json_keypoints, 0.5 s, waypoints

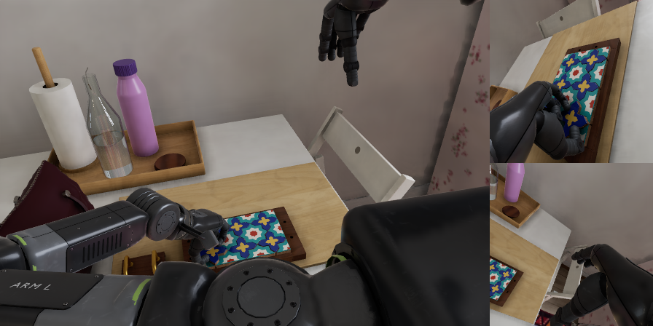R 437 22 409, 0 0 -100, 100 0 0, 96, tips 15 -12 123, 21 106 124, 4 106 125, -13 107 122, -28 104 102. L 420 270 33, 0 -1 -100, -74 67 -1, 17, tips 17 -24 107, 17 -68 108, 6 -44 67, -10 -41 60, -22 -40 54. Base. Camera -105 247 621, 82 -9 -57, -15 -99 -6
{"right": {"points": [436.8, 22.5, 528.8, 378.7, 22.1, 408.9, 494.7, 22.1, 408.8], "thumb": [14.9, -12.1, 123.1], "index": [21.1, 105.6, 124.2], "middle": [3.9, 106.3, 125.3], "ring": [-12.5, 106.7, 121.6], "little": [-28.1, 104.4, 102.2]}, "left": {"points": [419.6, 271.4, 152.6, 406.4, 282.4, 32.4, 433.6, 257.7, 32.8], "thumb": [17.3, -24.3, 106.8], "index": [17.2, -68.1, 107.7], "middle": [6.2, -43.9, 67.1], "ring": [-10.0, -41.4, 60.0], "little": [-21.8, -40.3, 54.0]}, "base": [0.0, 0.0, 0.000]}

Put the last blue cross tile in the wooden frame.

{"right": {"points": [436.9, 22.4, 528.8, 378.8, 22.1, 408.8, 494.8, 22.0, 408.7]}, "left": {"points": [419.7, 271.4, 152.8, 404.8, 283.9, 32.6, 435.2, 256.3, 33.0], "thumb": [16.9, -20.9, 106.9], "index": [17.0, -71.4, 108.1], "middle": [6.2, -43.9, 67.2], "ring": [-10.1, -41.4, 60.1], "little": [-21.1, -40.5, 53.5]}}
